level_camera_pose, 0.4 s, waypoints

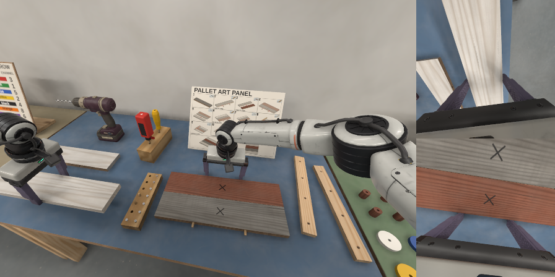R 65 563 430, 2 99 14, -99 0 14, 128. L -524 481 321, -26 96 3, -16 -1 -99, 95. Base. Head 0 40. Camera 579, 0 64 77, 100 0 0
R516641357502599514401500514128 L369620330474596503484499401095 B500500500 E500500

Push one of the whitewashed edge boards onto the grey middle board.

L408616318475597505484501401085
